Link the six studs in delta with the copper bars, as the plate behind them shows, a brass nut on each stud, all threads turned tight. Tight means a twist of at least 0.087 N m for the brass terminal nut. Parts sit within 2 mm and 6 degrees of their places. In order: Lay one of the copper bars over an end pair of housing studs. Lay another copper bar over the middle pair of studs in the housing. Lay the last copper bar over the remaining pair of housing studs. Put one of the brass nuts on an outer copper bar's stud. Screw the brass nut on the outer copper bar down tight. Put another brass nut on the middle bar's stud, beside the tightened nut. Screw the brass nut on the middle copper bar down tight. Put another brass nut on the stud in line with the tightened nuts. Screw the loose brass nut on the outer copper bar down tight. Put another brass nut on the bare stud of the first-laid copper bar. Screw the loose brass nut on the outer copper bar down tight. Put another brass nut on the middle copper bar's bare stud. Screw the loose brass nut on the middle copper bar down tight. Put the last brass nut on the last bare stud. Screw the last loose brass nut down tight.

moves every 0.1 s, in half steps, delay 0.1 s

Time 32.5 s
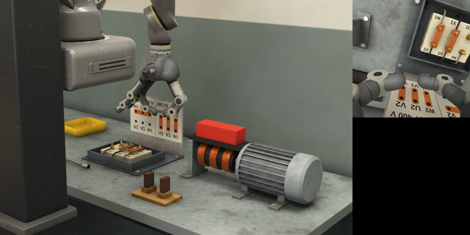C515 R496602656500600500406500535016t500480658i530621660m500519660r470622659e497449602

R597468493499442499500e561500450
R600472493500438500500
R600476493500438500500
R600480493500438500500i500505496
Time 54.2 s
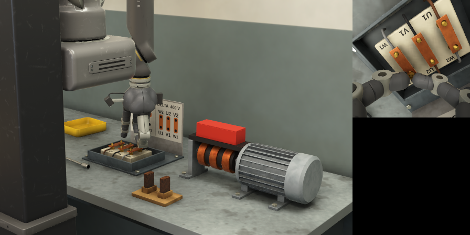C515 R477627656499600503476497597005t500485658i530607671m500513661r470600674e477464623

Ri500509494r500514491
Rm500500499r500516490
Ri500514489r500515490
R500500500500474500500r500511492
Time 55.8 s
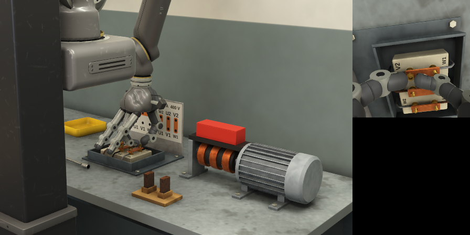C515 R476627656498600498430497429007t500484658i530625657m500514660r470623659e501472615

R497500500500538500500t500500499m500499499e475488510
R499500499500586500500t500502498i500498502m500495497r500501499
R499500499500604500500t500504496i500493506m500492495r500497502
R500500500500606500500t500506496m500491495r500493506
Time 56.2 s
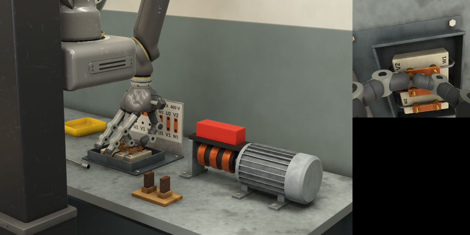C515 R476627656497600499417497445003t500485659i530625657m500511660r470622659e498470616

R500500500500608500500i500492506r500492506
R500500500500610500500i500492506r500494504
R500500500500610500500i500492506r500495503
R500500500500610500500i500492505r500493505
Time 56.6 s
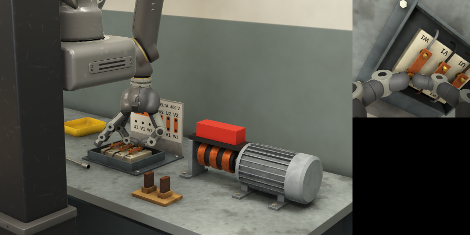C515 R476627656497600501403497526003t500485658i530615665m500511660r470612667e489467619

R501500499499608501500i500492505r500492505
R501500499499604501500t500505497i500495503m500493496r500495503
R501500499500578500500t500502499i500502499m500497499r500501499
R501500499500538500500t500499500i500505497m500501500r500506496
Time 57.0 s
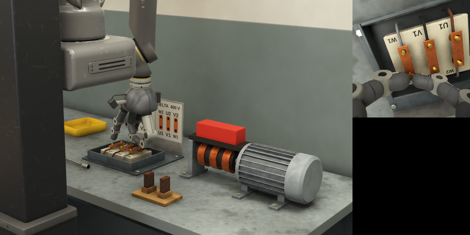C515 R476627656498600503462497592003t500486658i530606671m500511660r470604673e478464623

R501500499500472500500t500497500m500502500
R501500499500414500500m500503500
R500500500500390500500
R500500500500388500500i500505496m500502500r500505496
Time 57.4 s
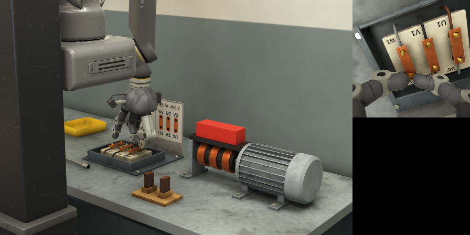C515 R476627656498600502442497582006t500484658i530611668m500513661r470609669e482465622

R500500500500388500500i500509494r500509493
R500500500500390500500i500510492r500511492
R500500500500392500500i500508494r500510493
R500498500500392500500i500505495r500506495
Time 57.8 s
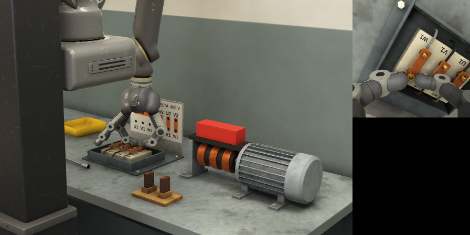C515 R476627656497600500400497508009t500483658i530618662m500515661r470618663e493468618

R500500500500396500500i500503497
R500500500500400500500t500502500i500501499m500498500r500503497
R500500500500420500500t500505500m500494500
R500500500501448501500
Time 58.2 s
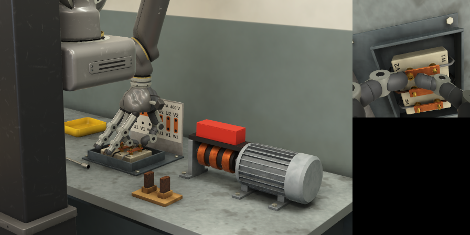C515 R476627656498600498426497433009t500483658i530620661m500515661r470621660e500471616

R500500500501504501500t500505500m500494500
R499500499500564500500t500501499m500497498r500503497
R499502499500596500500t500502497i500499500m500494496r500501499
R499502499500606500500t500504496i500495504m500491494r500497503
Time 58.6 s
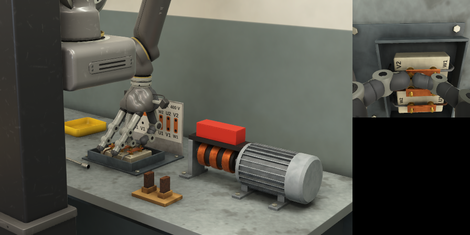C515 R476627656498600498425497434002t500486659i530622659m500511662r470621660e500471616

R500500500500608500500t500505496i500492506r500493505
R501500501500610500500t500507497i500494505m500491495r500492506
R501500501500612500500i500496503r500492506
R501500501500612500500i500498501r500492505
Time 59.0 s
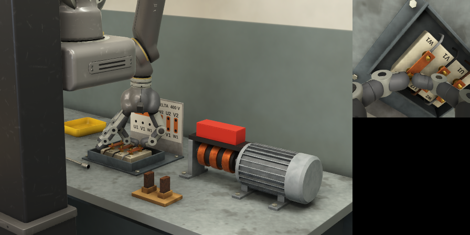C515 R476627656497600501401497511002t500485658i530611668m500511661r470614666e492467619

R500500500499610501500
R501500499499610501500
R503500500500596500500t500503498m500494497
R501500499499566499500t500500499m500499500r500503499
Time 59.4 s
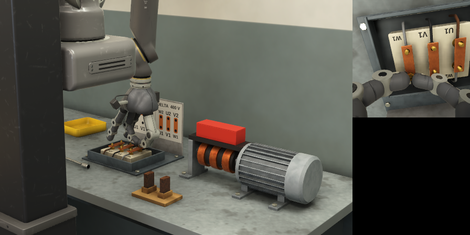C515 R476627656498600502445497583002t500486659i530608670m500511661r470606671e482465622

R501500499500536500500t500498500m500501500
Rt500497500m500503500
R501500499500502500500t500497500m500504500
Ri500502499r500500499
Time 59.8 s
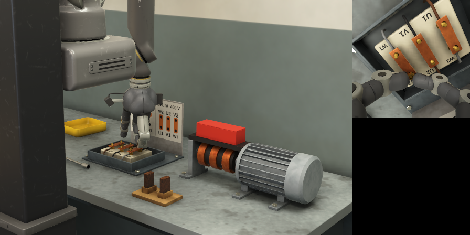C515 R476627656499600503475497597005t500484659i530609669m500512661r470609669e478464623

Ri500508494r500505496
R500500500500476500500i500511491m500500499r500511492
R500500500500432500500i500510492r500512491
R500500500500402500500i500508493
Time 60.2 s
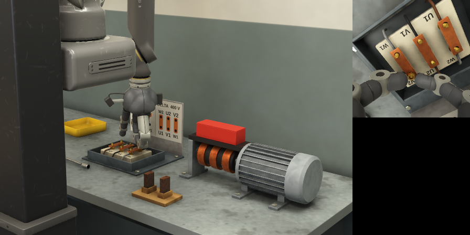C515 R476627656499600503469497595009t500483658i530615665m500515661r470610669e479464623

R500500500500392500500i500505496
R500500500500390500500i500503497r500505496
R500500500500392500500i500502498e539512489
R500500500500394500500r500505496
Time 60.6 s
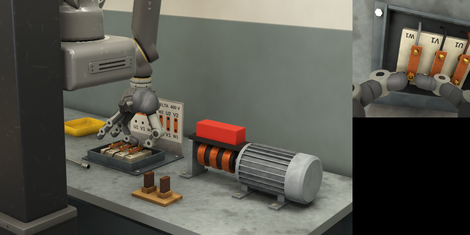C515 R476627656497600501410497543009t500483658i530623658m500515660r470616664e489466620

R500500500500394500500r500505496
R500500500500396500500r500505495
R500500500500396500500
R500500500500406500500t500505500m500495500
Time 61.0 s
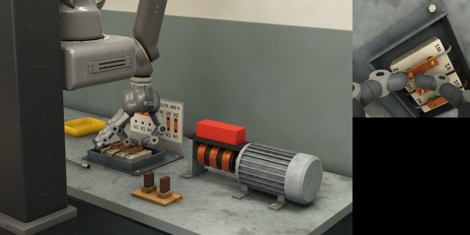C515 R476627656497600499407497462009t500483658i530624657m500515660r470621660e497470617

R500500500500432500500
R500500500500472500500t500505500m500495500
R499500499500536500500t500500499m500499499
R499500499500586500500t500502498i500498502m500496497r500504497
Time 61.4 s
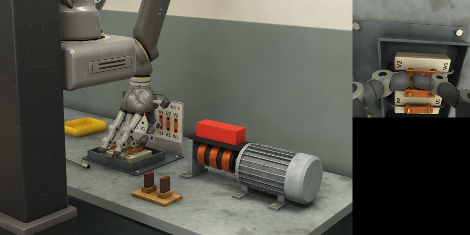C515 R476627656498600497438497422003t500486659i530624657m500512661r470620661e500472616

R499500499500604500500t500504496i500495505m500493495r500499500
R500500500500606500500t500506496i500493506m500492495r500495504
R500500500500608500500i500492506r500492506
R500500500500608500500i500492506m500491496r500492506
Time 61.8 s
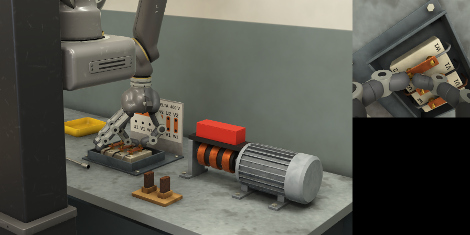C515 R476627656497600499400497495003t500485658i530619662m500511660r470618663e493468619

R500500500500608500500i500492506r500492506
R501500499500610500500i500492505r500492505
R501500499500608500500i500492505m500491495r500492505
R501500499500602500500t500504497m500493496r500496502
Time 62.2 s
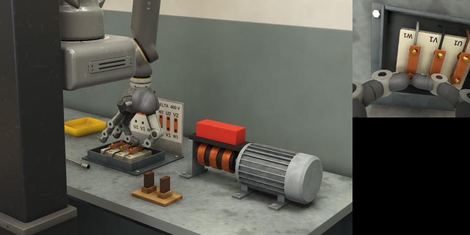C515 R476627656497600502423497564003t500485658i530610668m500511660r470609669e485466621

R501500499500578500500t500501499i500502499m500498499r500502499
R501500499500538500500t500499500i500505497m500501500r500505497
R501500499500472500500t500497500m500502500
R501500499500414500500m500503500
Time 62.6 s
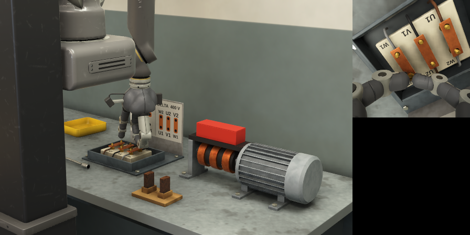C515 R476627656499600503470497595003t500485658i530609669m500512660r470608670e479464623

R500500500500390500500
R500500500500388500500i500505496r500506496
R500500500500388500500i500509493r500510493
R500500500500390500500i500510492r500511492
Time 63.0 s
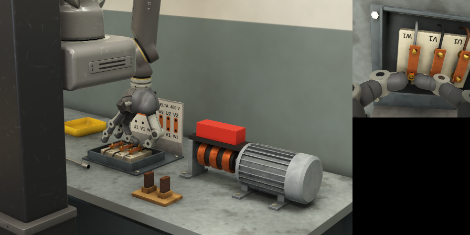C515 R476627656497600501413497549008t500483658i530612667m500514660r470611668e488466620

R500500500500392500500i500508494r500508493
R500500500500394500500i500506496r500505495
R500500500500396500500r500505496
R500500500500398500500t500502500i500501499m500498500
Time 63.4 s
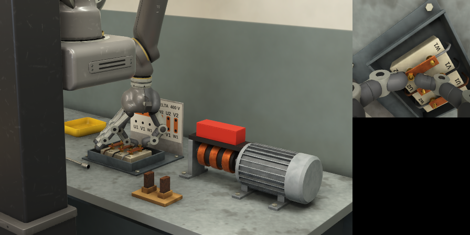C515 R476627656497600499406497467009t500483658i530624658m500514660r470619662e497470617

R500500500500420500500t500505500m500495500e525514490
R499500499500450500500t500505500m500495500
R500500500500504500500t500505500m500494500e485490505
R499500499500564500500t500501499m500497498e463482515
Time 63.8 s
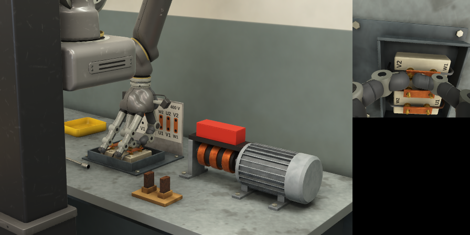C515 R476627656498600497442497419003t500485658i530622659m500512661r470622659e502473615

R499500499500596500500t500503497i500500499m500494496r500499500
R500502500500606500500t500505496i500496503m500492494r500495504
R500500500500608500500t500506496i500493506m500492495r500492506
R500500500500610500500i500494505r500494505
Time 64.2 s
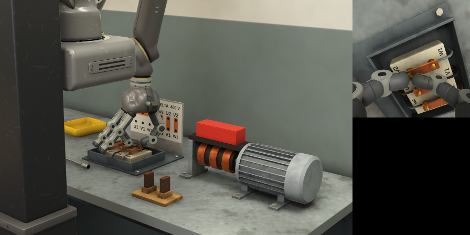C515 R476627656497600499405497469003t500485658i530618663m500511660r470618663e495469618

R500500500500612500500i500495503r500496503
R501500499500610500500i500495503r500498501
R501500499500610500500
R501500499500612500500i500502499r500498501
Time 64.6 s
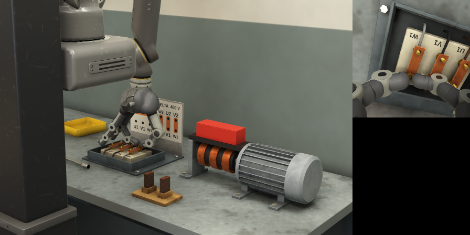C515 R476627656497600502421497561003t500485658i530605672m500511660r470609670e483465622

R501500499500596500500t500503498i500503498m500495497
R501498499500566500500t500501500i500503498m500499500r500501500
R501498499500536500500t500498500i500501499m500501500
Rt500497500m500503500
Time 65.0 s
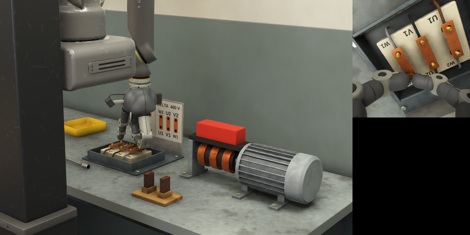C515 R476627656499600503470497595003t500485658i530604673m500511661r470608670e477464623

hold
Ri500508495r500503498
Ri500516489r500509493
R500500500500478500500i500512492r500511491
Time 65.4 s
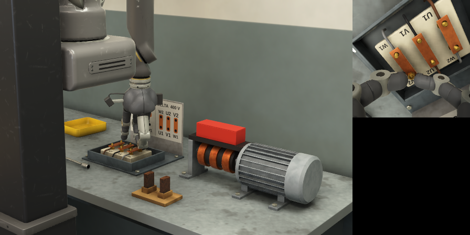C515 R476627656499600503475497597008t500483658i530602674m500514661r470610669e477464623

R500500500500434500500i500513490r500509493
R500502500500402500500r500509492
R500500500500392500500i500509492r500509492
R500500500500392500500i500508493r500505496
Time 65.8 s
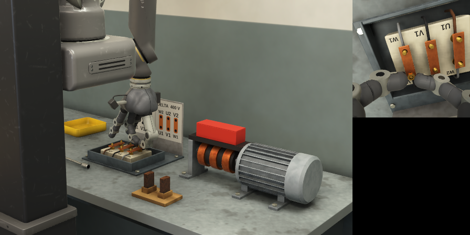C515 R476627656498600502436497576008t500483658i530617664m500514661r470618663e482465622

R500500500500392500500i500505496r500505496
R500500500500392500500i500505496r500504496
R501500499500390500500i500503497
R500500500500392500500r500503497
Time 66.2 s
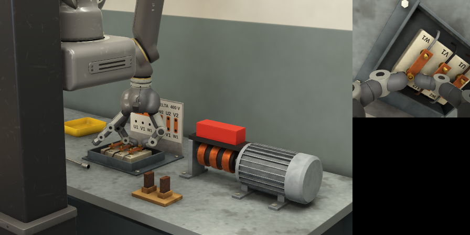C515 R476627656497600500400497502008t500483658i530623659m500514661r470623659e492468619

R500500500500396500500i500503498r500503497
R500500500500408500500t500505500i500503497m500494500
R500500500500434500500
R500500500500478500500t500505500m500494500
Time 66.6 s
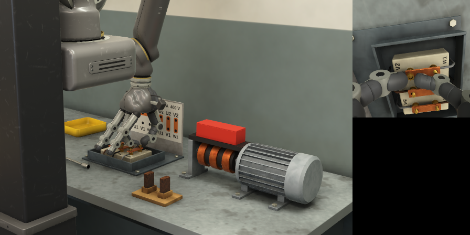C515 R476627656498600498429497430006t500484658i530624658m500513661r470621660e500471616

R500500500500542500500t500500499m500498499
R499502499500590500500t500502497i500498502m500495496r500503497
R499502499500606500500t500504496i500493506m500492494r500499501
R500500500500606500500t500506496i500493506m500490494r500495504
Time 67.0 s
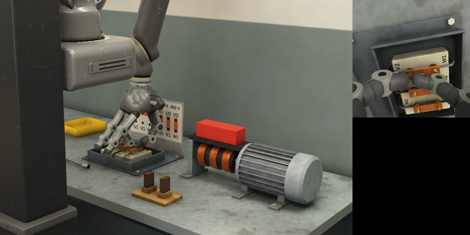C515 R476627656497600499410497457003t500485658i530624658m500511661r470620661e496470617

R500500500500606500500t500506497i500492506m500491495r500493506
R500500500500608500500i500492506r500492506
R500500500500610500500i500492506r500493505
R501500499500610500500i500492505
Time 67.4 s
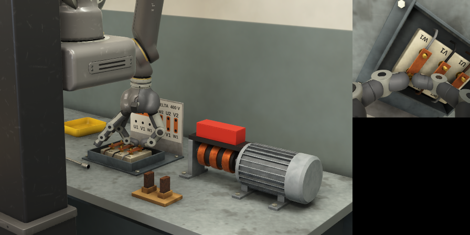C515 R476627656497600501404497528003t500485658i530615665m500511661r470613667e490467619

R501500499500608500500i500492505r500499501
R501500499500602500500t500504498i500496503m500493497
R501500499500574500500t500501499i500502499m500498499
R501500499500532500500t500499500i500505497m500501500
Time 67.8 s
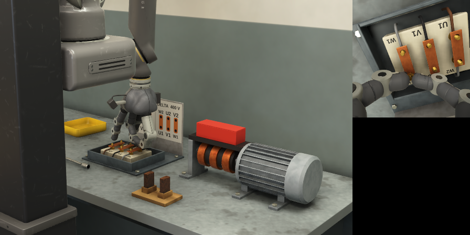C515 R476627657499600503456497590003t500485658i530606671m500511661r470607671e480465623

R501500499500466500500t500497500m500502500
R501500499500410500500t500496500m500503500
R500500500500390500500t500498500
R500500500500388500500i500501499m500502500r500501499
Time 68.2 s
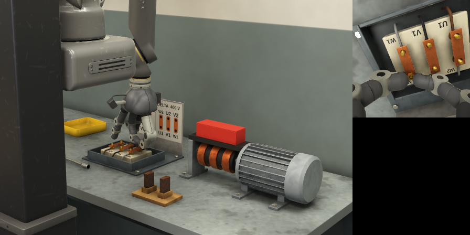C515 R476627656498600502440497580007t500483658i530611668m500513661r470608670e482465622

R500500500500388500500i500505496r500506496
R500500500500390500500i500509493r500511492e540514488
R500500500500392500500t500501500i500510492m500500499r500511492
R500500500500394500500i500508494r500508493
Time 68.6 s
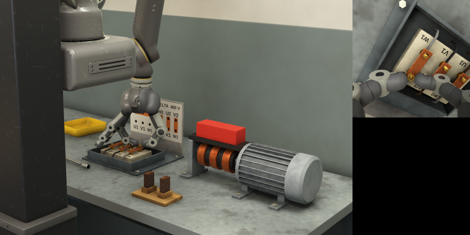C515 R476627656497600500400497506009t500482658i530615664m500515661r470614666e492468619

R500500500500396500500i500505496r500505495
R500500500500400500500t500503500i500503497m500497500r500506494
R500500500500422500500t500505500i500501499m500495500e528514490
R499500499500452500500t500505500m500495500
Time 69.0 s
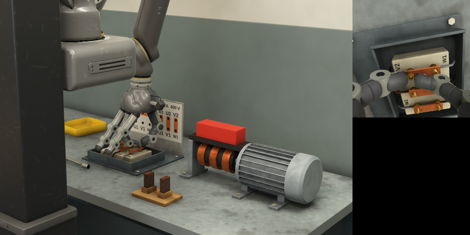C515 R476627656498600498427497432007t500484658i530623659m500514660r470618663e500471616

R499500499500512500500t500501500m500495500e481490507
R499500499500574500500t500501498i500502498m500497498r500506495
R499500499500602500500t500503497i500499501m500495496r500503497
R500500500500608500500t500506496i500495504m500492495r500498502
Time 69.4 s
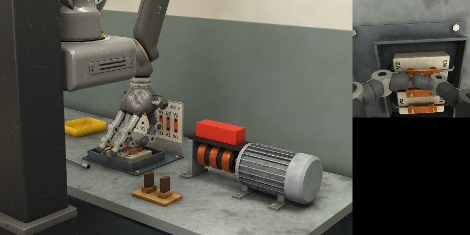C515 R476627656498600498423497436003t500485659i530623659m500511661r470620661e498471617

R501500501500608500500i500492506r500492506
R500500500500610500500i500491507r500492506
R500500500500612500500i500492506r500492506
R500500500500612500500i500492505r500492505
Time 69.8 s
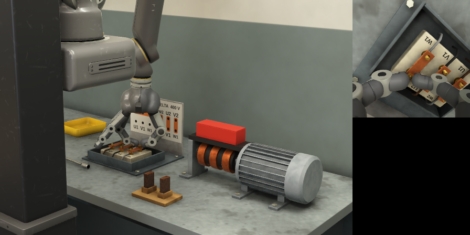C515 R476628656497600500401497516003t500485658i530615665m500511660r470615665e490467619

R501500499500610500500i500494504m500491495r500492505
R501500499500610500500i500495503r500493505
R501500499500592500500t500503499i500500501m500496498r500499501
R501500499500558500500t500499500i500503498m500499500r500504497
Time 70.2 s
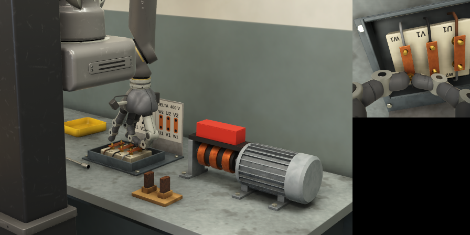C515 R476628657498600503448497586003t500485658i530607671m500511660r470606671e480465622

R501500499500530500500t500498500m500502500
Rt500496500m500503500
Rt500498500r500502499
Ri500505496m500502500r500506496
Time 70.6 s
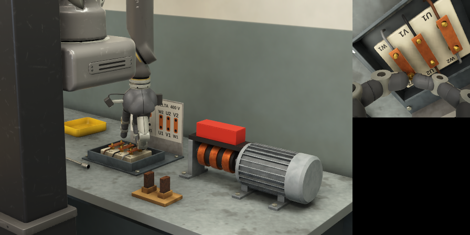C515 R476628656499600503476497597006t500484658i530609669m500513660r470610668e476464623

Ri500510493r500509493
R500500500500470500500i500512491r500510492
R500500500500424500500i500509493r500509493
R500500500500398500500i500505495
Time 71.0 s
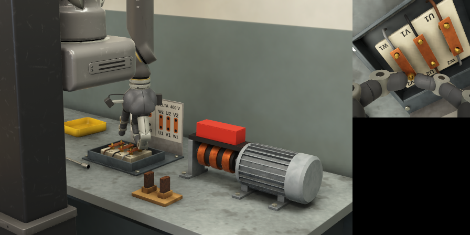C515 R476628656499600503466497594008t500483658i530619662m500514660r470618662e478465623

R500500500500392500500i500503497r500503498e539506489
R500498500500390500500i500503497r500501499
R500498500500390500500i500503497
R501500499500392500500r500502498
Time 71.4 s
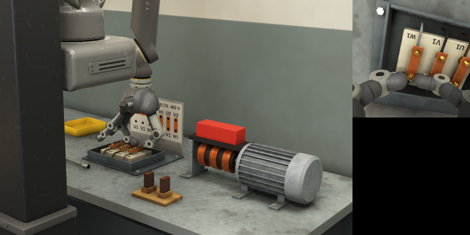C515 R476627656497600501408497539009t500482658i530621661m500514660r470623658e487466620

R501502499500392500500
R500500500500394500500i500503497
R500500500500396500500
R500500500500412500500t500506500i500506495m500494500r500502498
